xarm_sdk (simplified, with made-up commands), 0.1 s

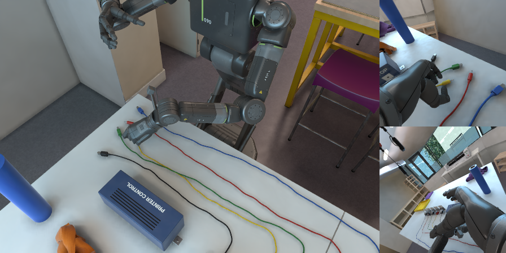R 440 -67 426, -4 98 -18, 99 6 9, 96, tips 15 -12 123, 21 106 124, 4 106 125, -13 107 122, -28 104 102. L 530 -22 35, -17 -39 -91, -92 38 0, 13, tips 17 -27 106, 17 -67 108, 6 -43 75, -10 -40 66, -22 -39 60. Base. Camera 914 599 953, -46 -42 -78, -64 76 -3
right.set_servo_cartesian([439.7, -66.7, 426.1, 154.7, -78.3, 118.2])
right.set_gripper_position(850)
right.move_thumb(14.9, -12.1, 123.1)
right.move_index(21.1, 105.6, 124.2)
right.move_middle(3.9, 106.3, 125.3)
right.move_ring(-12.5, 106.7, 121.6)
right.move_little(-28.1, 104.4, 102.2)
left.set_servo_cartesian([530.3, -22.0, 35.2, 179.7, -25.0, -112.3])
left.set_gripper_position(116)
left.move_thumb(16.9, -27.1, 106.5)
left.move_index(17.4, -67.0, 107.5)
left.move_middle(6.2, -43.3, 74.5)
left.move_ring(-10.1, -40.0, 66.4)
left.move_little(-21.7, -39.0, 60.0)
base.move(0.0, 0.0, 0.0)

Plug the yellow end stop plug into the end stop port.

right.set_servo_cartesian([439.5, -66.6, 426.5, 154.7, -78.2, 118.3])
left.set_servo_cartesian([530.5, -23.3, 33.2, 180.0, -24.7, -112.4])
left.set_gripper_position(114)
left.move_thumb(16.9, -27.3, 106.2)
left.move_index(17.4, -67.1, 107.6)
left.move_middle(6.1, -43.4, 75.1)
left.move_ring(-10.1, -40.0, 66.7)
left.move_little(-21.5, -39.0, 60.1)
base.move(-0.2, -0.2, 0.0)
